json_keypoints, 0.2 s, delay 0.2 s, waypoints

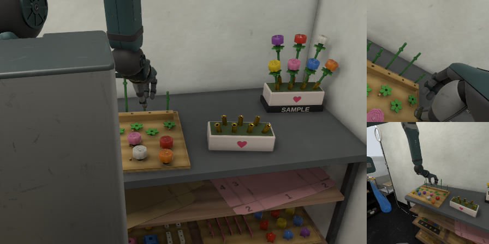R 525 -252 169, 18 -10 -98, 85 -49 20, 25, tips 15 27 124, 24 66 125, 7 66 125. Base. Camera -433 -96 669, 83 -23 -51, -26 -97 2
{"arm": {"points": [503.4, -239.9, 286.9, 505.8, -241.1, 164.9, 543.5, -263.1, 174.0], "thumb": [15.2, 26.8, 124.3], "index": [24.0, 66.4, 125.0], "middle": [6.5, 66.2, 125.2]}, "base": [0.0, 0.0, 0.000]}

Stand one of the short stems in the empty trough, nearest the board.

{"arm": {"points": [534.3, -248.6, 289.5, 537.4, -250.0, 167.5, 574.4, -271.5, 176.5], "thumb": [15.2, 27.0, 124.5], "index": [24.0, 66.0, 125.6], "middle": [6.6, 66.4, 124.5]}}
